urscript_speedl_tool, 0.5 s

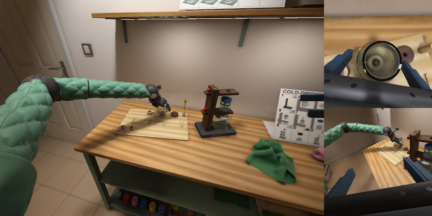R 407 195 338, -80 28 52, 56 7 82, 110. L 1 522 873, 32 82 48, 83 0 -56, 110. Camera 595, 0 52 86, 100 0 0

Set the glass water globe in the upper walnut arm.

speedl(in_tool([0.000, 0.000, 0.000, 0.00, 0.00, 0.00]), a=5) # right
rq_move(0) # right
speedl(in_tool([0.000, 0.000, 0.000, -0.01, 0.00, 0.00]), a=5) # left
rq_move(145) # left
